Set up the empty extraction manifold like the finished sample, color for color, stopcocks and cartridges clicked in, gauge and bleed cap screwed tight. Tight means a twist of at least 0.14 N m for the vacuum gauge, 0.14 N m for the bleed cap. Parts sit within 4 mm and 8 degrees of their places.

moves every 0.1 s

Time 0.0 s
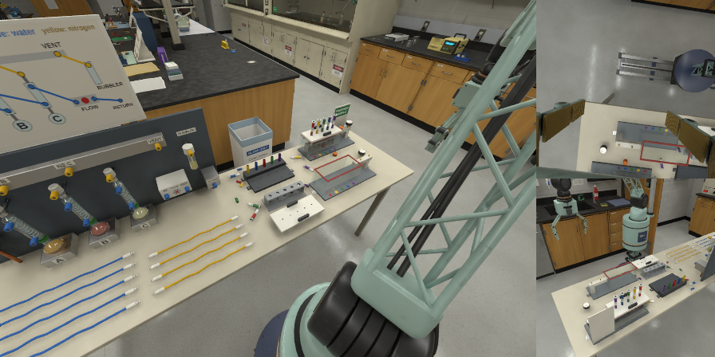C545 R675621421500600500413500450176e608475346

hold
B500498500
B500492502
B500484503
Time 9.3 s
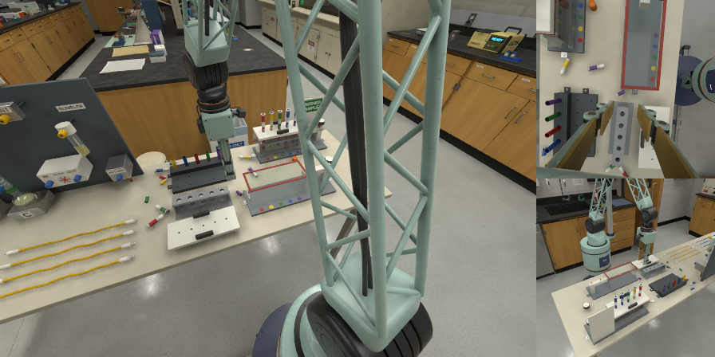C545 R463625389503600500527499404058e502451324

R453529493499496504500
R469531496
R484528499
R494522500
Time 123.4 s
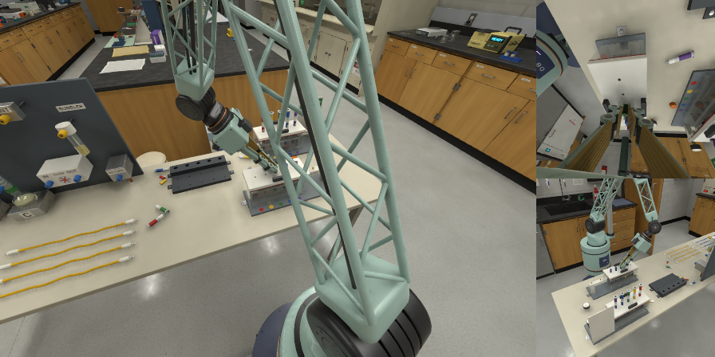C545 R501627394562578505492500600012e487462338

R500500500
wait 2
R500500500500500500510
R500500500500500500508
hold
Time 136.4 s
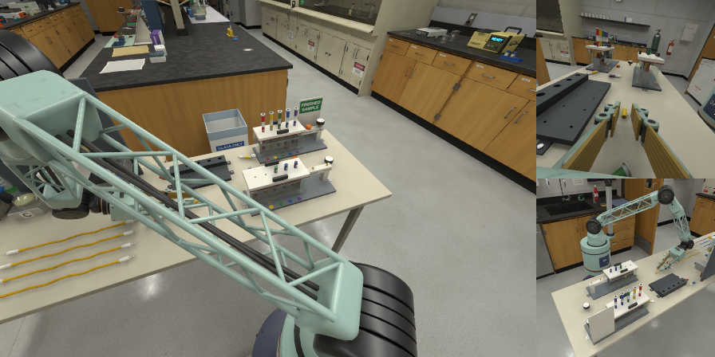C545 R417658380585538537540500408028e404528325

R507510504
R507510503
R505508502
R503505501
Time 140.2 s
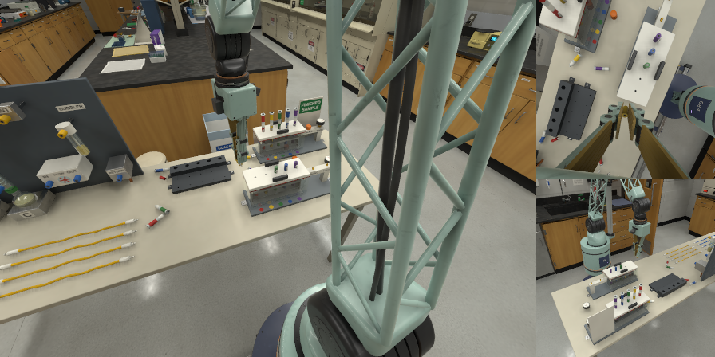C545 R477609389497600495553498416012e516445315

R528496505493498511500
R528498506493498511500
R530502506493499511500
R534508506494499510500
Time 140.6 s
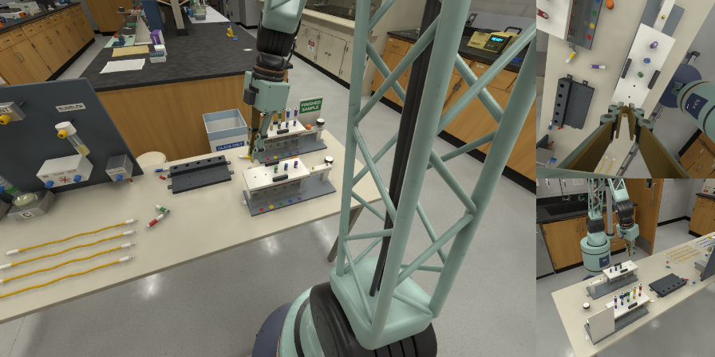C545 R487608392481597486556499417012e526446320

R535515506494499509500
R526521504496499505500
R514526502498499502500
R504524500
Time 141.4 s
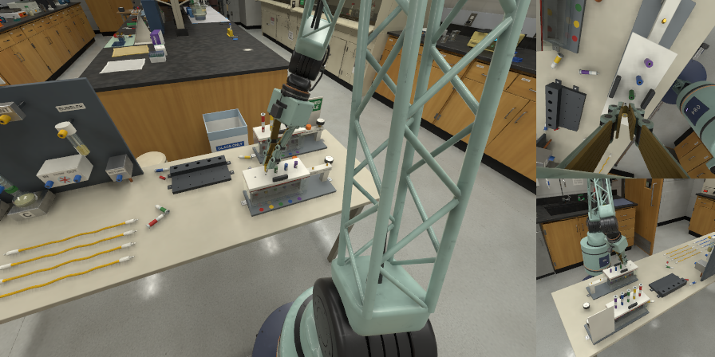C545 R501621394469593479557500418012e533452336

hold
hold
R500501500
R499502500500500501500
R499504501500500502500
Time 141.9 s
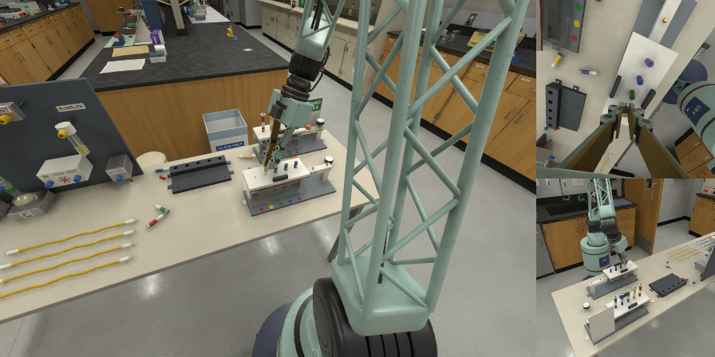C545 R500622394469593479557500418012e533452337

R500505501
R500505500
R500505499
R500505500
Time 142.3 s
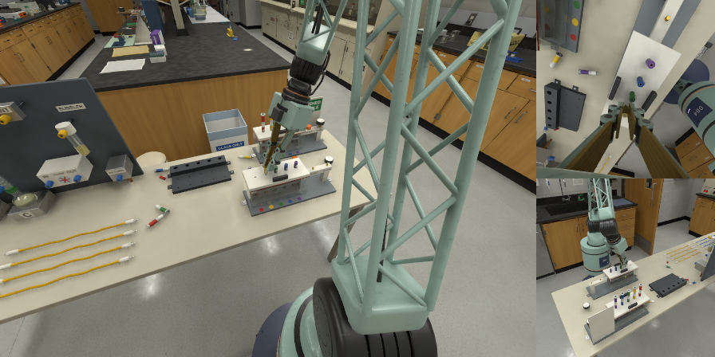C545 R500624394468592479557501418012e533453339

R500505501
R500506501
R500506500
R500506500
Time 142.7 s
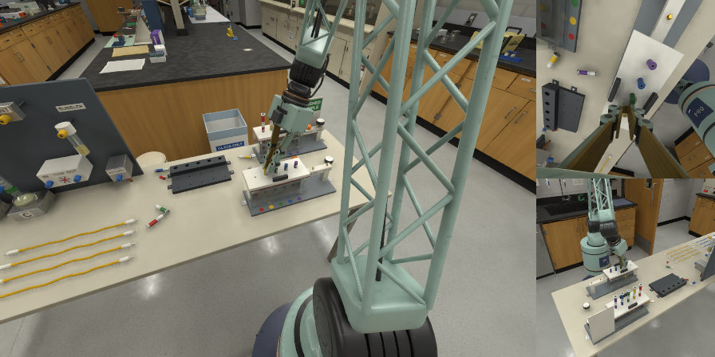C545 R500626394468592478557500418012e533455341

R500506500
hold
R500507501
R500506501
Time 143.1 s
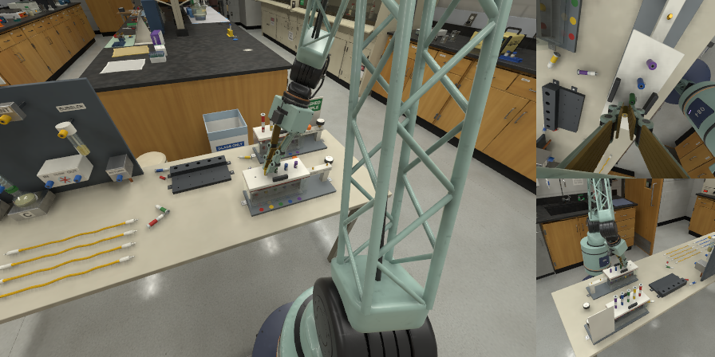C545 R500626394467592478557501418012e533455342

R500504501
R499502500
R500500500
R500499501
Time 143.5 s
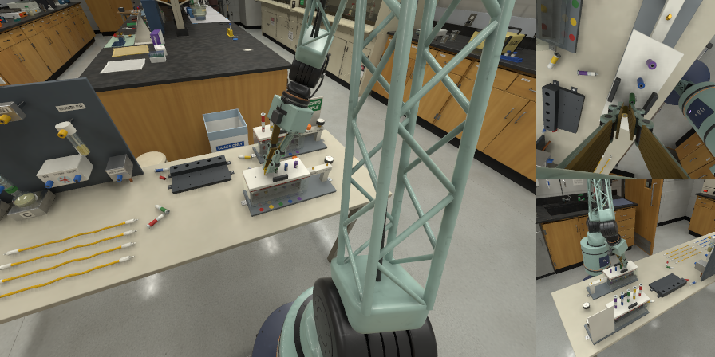C545 R500626394468593479557501418012e533454340

hold
hold
R500500500
hold
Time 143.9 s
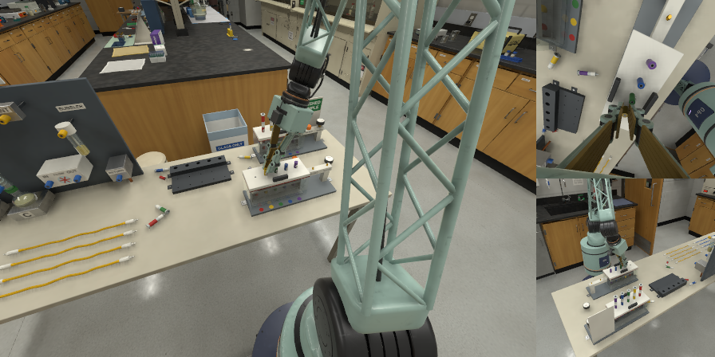C545 R500626394468592479557501418012e533454340

R500500500500500500500
hold
R500500500500500500510
R500500500499500501508
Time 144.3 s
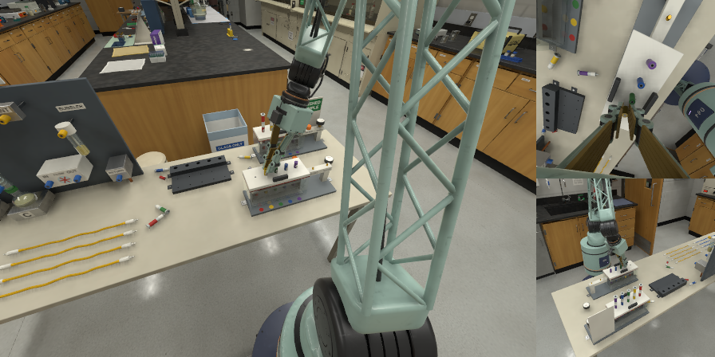C545 R500626394469593479557501418013e533454340

R500499501
hold
hold
hold
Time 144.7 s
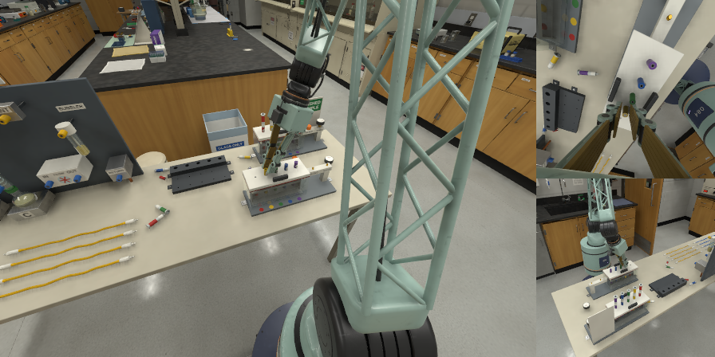C545 R500626394468592478557500418020e533454341

R503487502
R502474504500500500530
R488466507501499500500
R468467511501497499500
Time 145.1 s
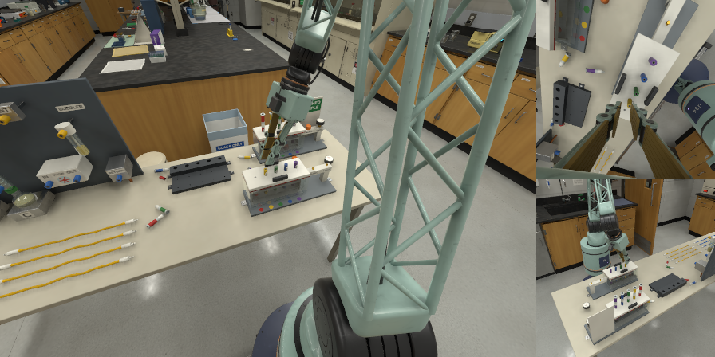C545 R499617396468592479557502418023e533451334

R451476511502495498500
R440489512503494497500
R436499512504493497500
R435504511504493498500
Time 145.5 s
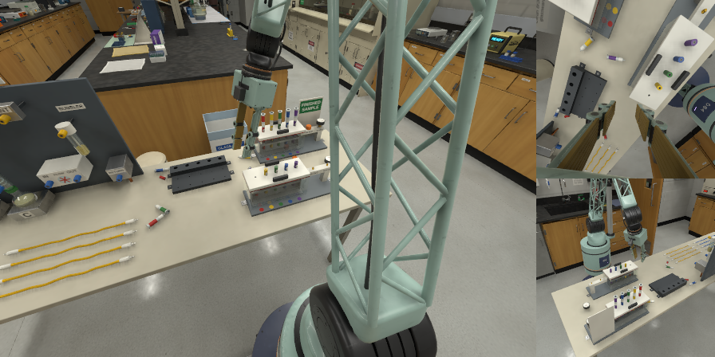C545 R475610401476595480565501424050e520452333

R436507510505492499500
R435510510505492499500
R436511509505492498500
R437513510505493498500
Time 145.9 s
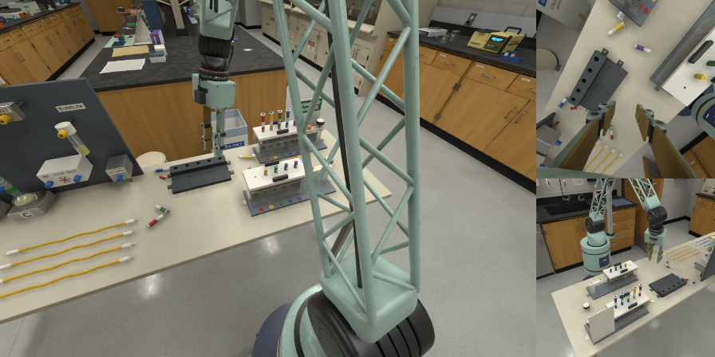C545 R444615406485598484575500434050e503457338

R437516509506493499500
R437518509506492499500
R437519509506492499500
R438522509506492499500
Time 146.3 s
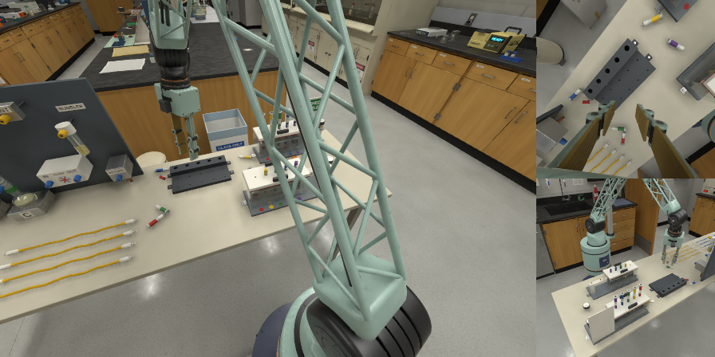C545 R421621409492599488582500442050e484466343

R440523508506492499500
R439526509506492499500
R441529508506492498500
R443533508506493498500
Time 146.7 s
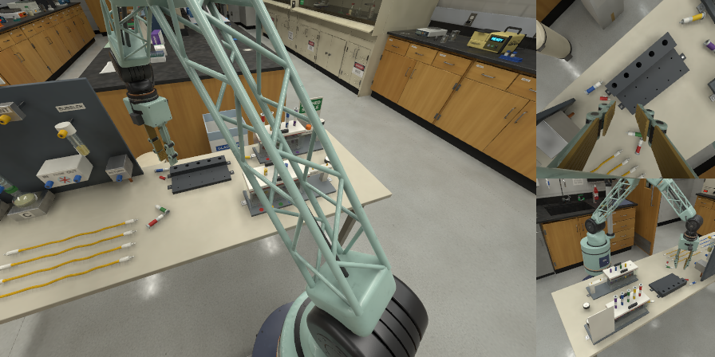C545 R395632413498600494588499453050e463480348

R448538507505494500500
R455541506505496501500
R470539504504497501500
R485534502
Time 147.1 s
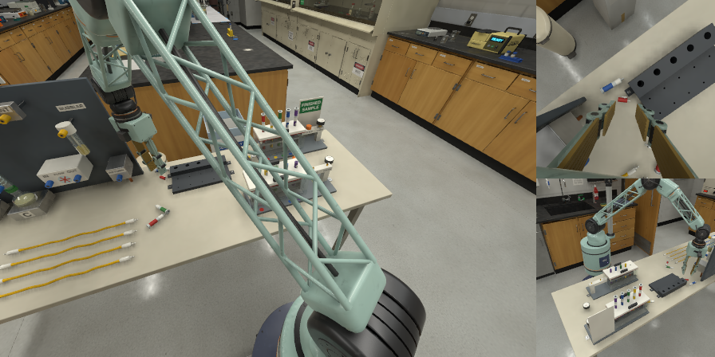C545 R376650416502600498591497459050e446496352

R494526501
R498518500
R500509499
hold
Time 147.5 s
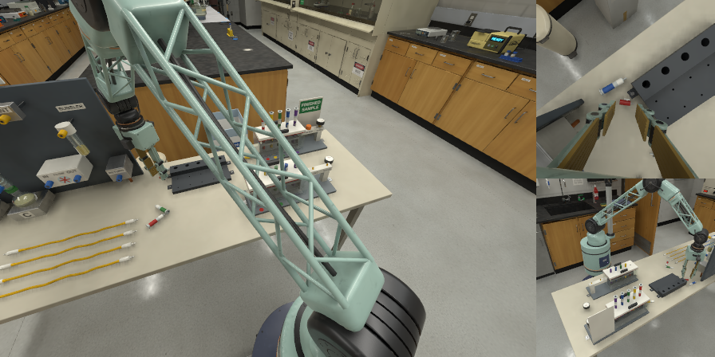C545 R375657416501600499591499459050e443500354

R500500500
hold
hold
hold
R500502500
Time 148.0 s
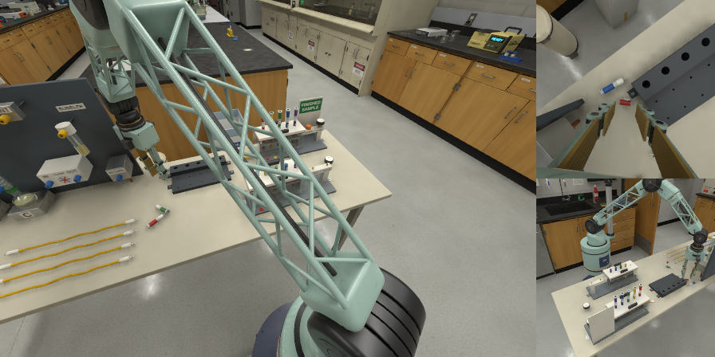C545 R375657416500600500591500459050e444499354

R501504500
R502507500
R502509500
R500511500
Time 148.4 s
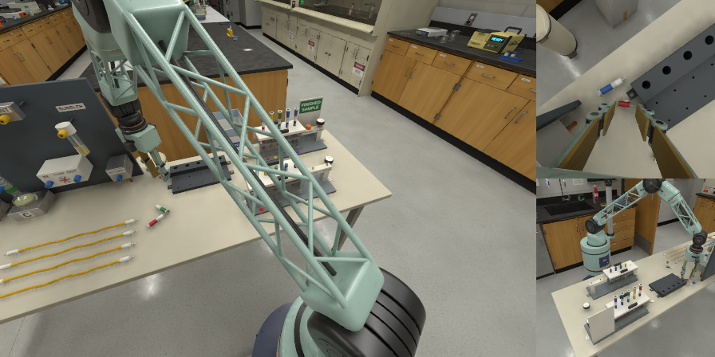C545 R376659416500600500591500459050e443500355

R500510500
R500507500
R500505500
hold
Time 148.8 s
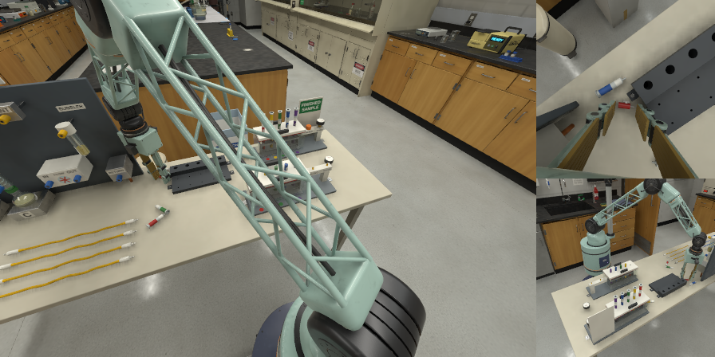C545 R375663416500600500591500459050e442502355

hold
R500500500500500500481
R500500500
hold
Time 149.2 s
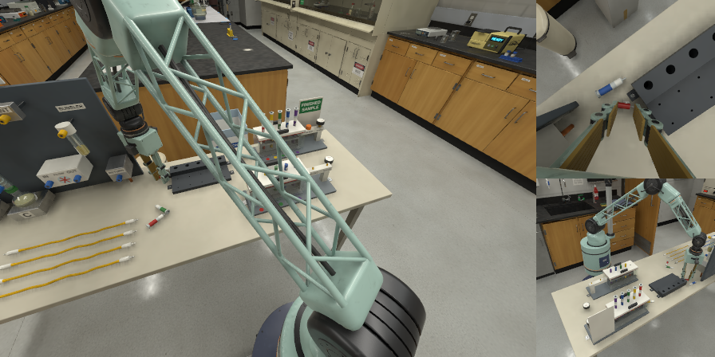C545 R375663416500600500591500459038e442502356

hold
hold
hold
R500500500500500500490
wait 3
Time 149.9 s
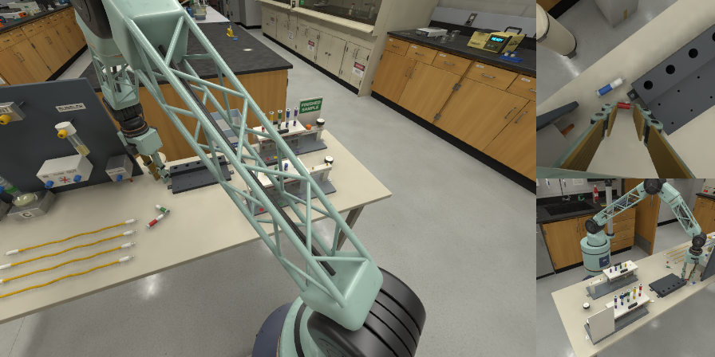C545 R375663416500600500591500459037e442502355

hold
R500488500
R501474500
R503457499500501500500
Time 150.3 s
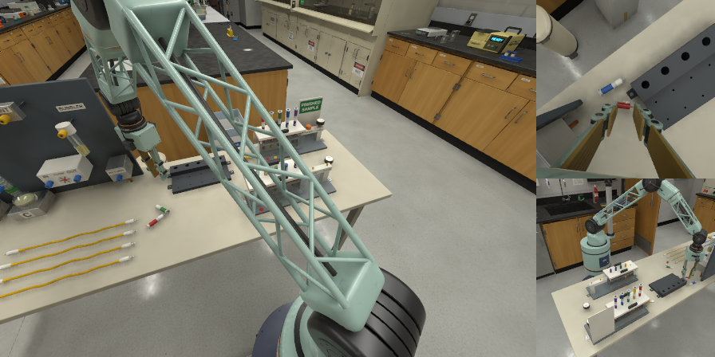C545 R376655416500600500591500459037e444499354

R506450497499503500500
R513445493499511500500
R519447491499520499500
R525454489499527499500
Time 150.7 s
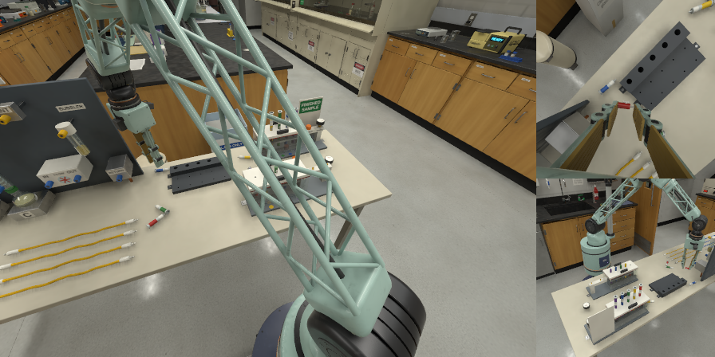C545 R382632413498600501580502440037e454485346

R529463487498530499500
R534471484498531499500
R537476482498531498500
R540485481498531498500
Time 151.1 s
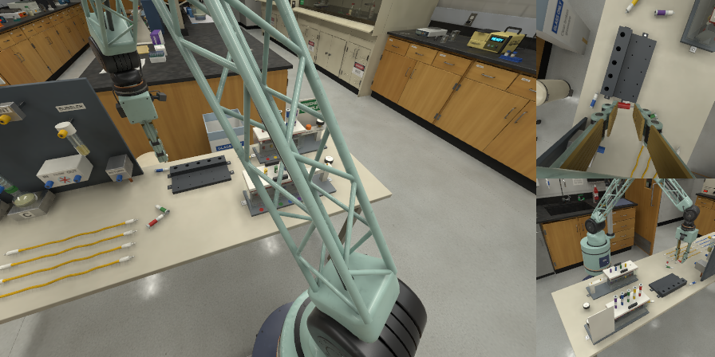C545 R397620405498600501544502410037e467471337

R542493481499531498500
R543502480499532498500
R543510480498532498500
R540519482498531498500
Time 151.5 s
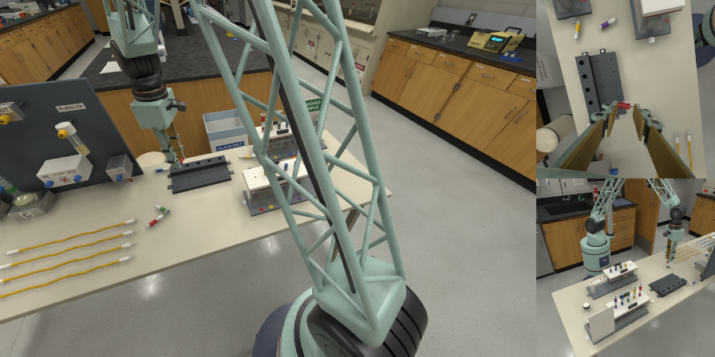C545 R416622397498600501497501400037e478462331

R537525483499531499500
R532533485499531499500
R528540487499530499500
R522549489499523498500
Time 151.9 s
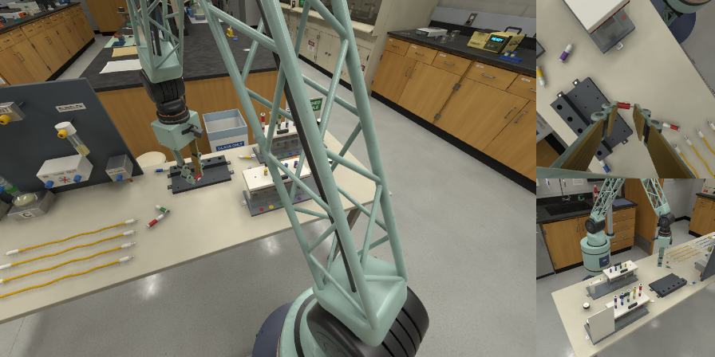C545 R428635391498600500457500410037e481462333

R517553491500516499500
R510548495500508499500
R505538498
R502528500501500500500
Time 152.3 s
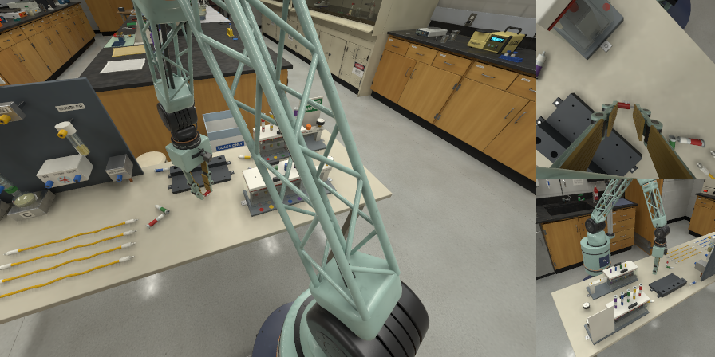C545 R433658389500600499444500417037e473471343

R501519500
R500512499
R500509499
hold
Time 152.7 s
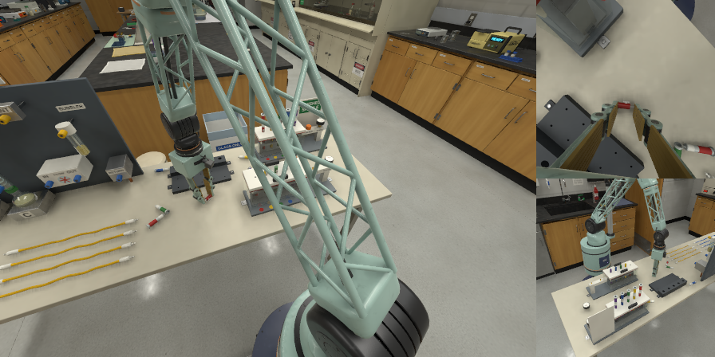C545 R433663389500600500444500417037e470474346

hold
hold
hold
R500500500500500500514
hold
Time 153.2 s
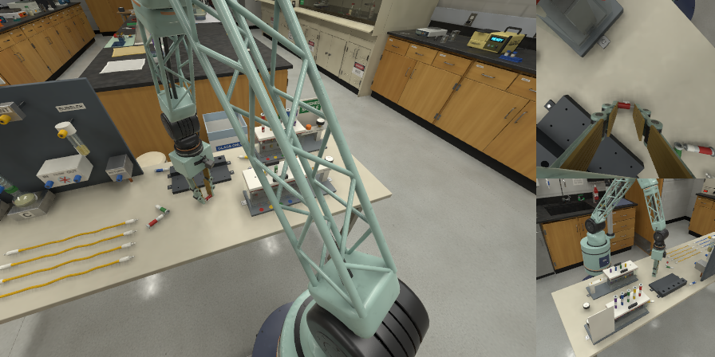C545 R433663389500600500444500417037e470474346

hold
hold
hold
hold
R500490501499502500500
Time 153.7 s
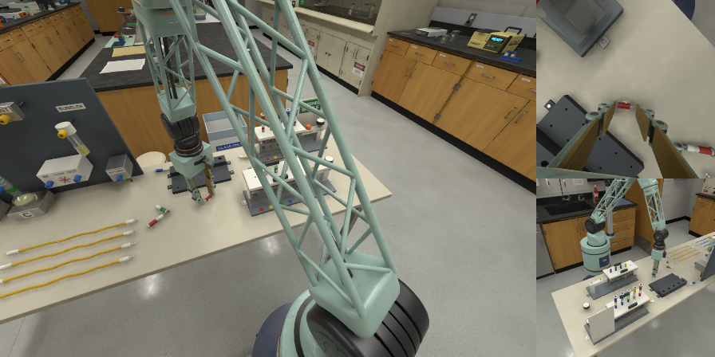C545 R433663389500600501444500417052e470474346

R500481502496505499476
R502481503491512498500
R502490505486519498500
R503494505483524497500
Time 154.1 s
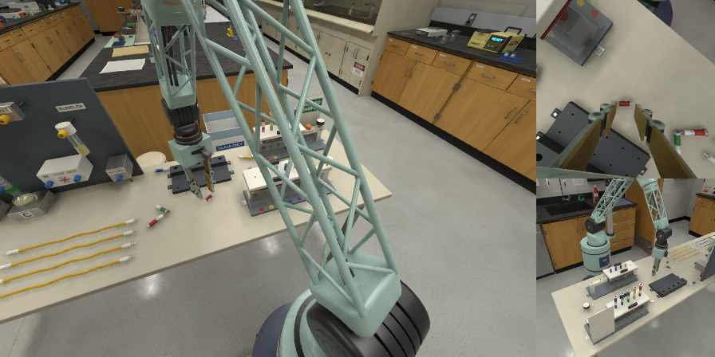C545 R434656390501599489430493429037e474474348

R503494505481526497500
R503495506481526497500
R504495506481526497500
R505496506481526497500
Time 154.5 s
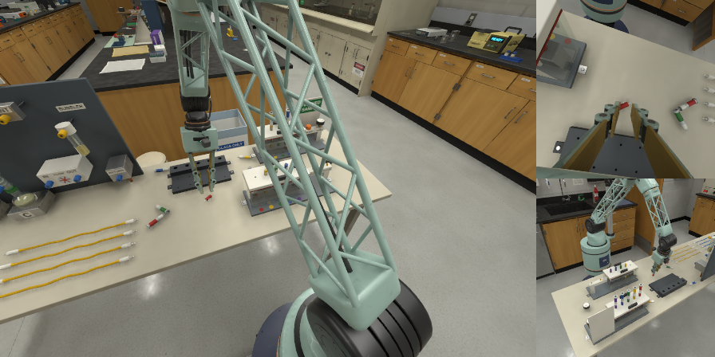C545 R435653392497593464408483464028e478481361

R506496506481526498500
R506496506480527498500
R506496506480527498500
R507498505481526498500
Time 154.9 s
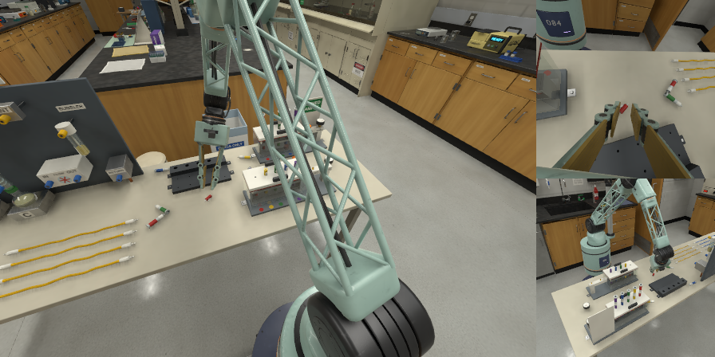C545 R437651395483581444402484508028e485490376

R508497505481526498500
R508498505482526498500
R508500505483524498500
R505506502487519499500
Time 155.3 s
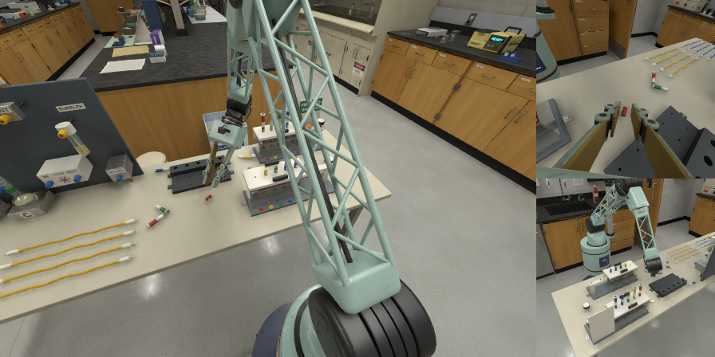C545 R440650397465569436410494542028e495497387

R501513499491512500500
R498514495
R498513496499501500500
R499506497
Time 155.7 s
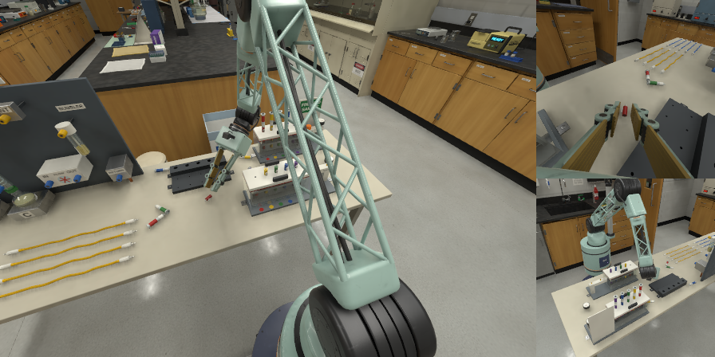C545 R440655396456562435417500556028e497503392

hold
hold
hold
hold
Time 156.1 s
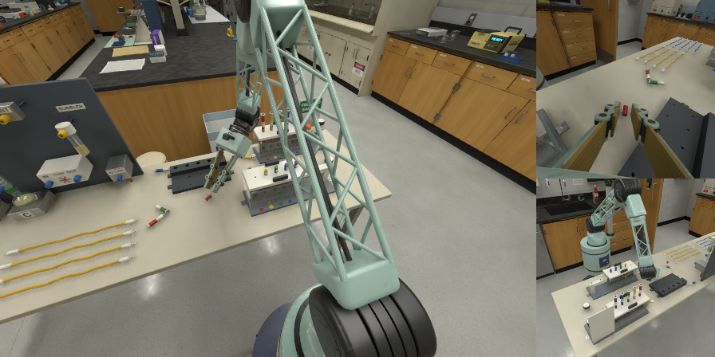C545 R440656396456562435417500556028e497503392

R499502499
R497505497500501500500
R496508495
R496509495
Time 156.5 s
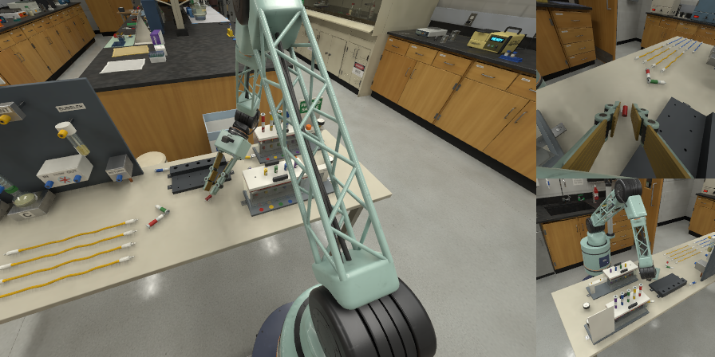C545 R439658394456562435417500556028e496504392

R496510495
R497510495
R498509497
R499506498
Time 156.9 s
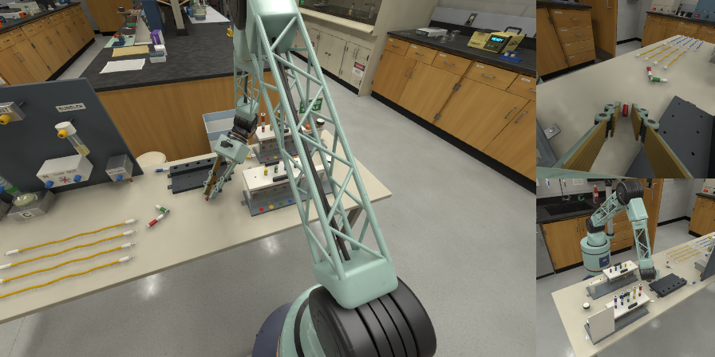C545 R438662392456562435417500556028e494506394

hold
hold
R500500501
R500500500500500500472
hold
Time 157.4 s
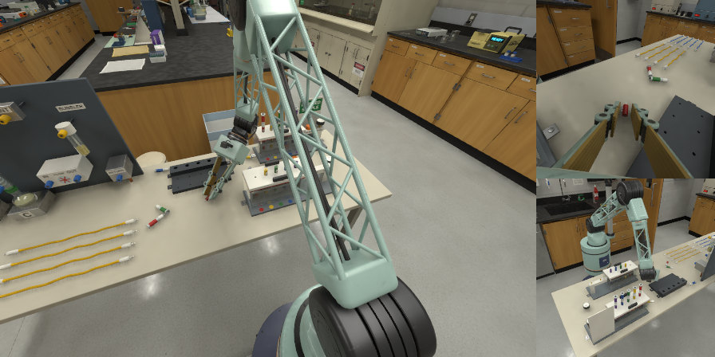C545 R438663392456562435417500556028e494507394

hold
hold
hold
hold
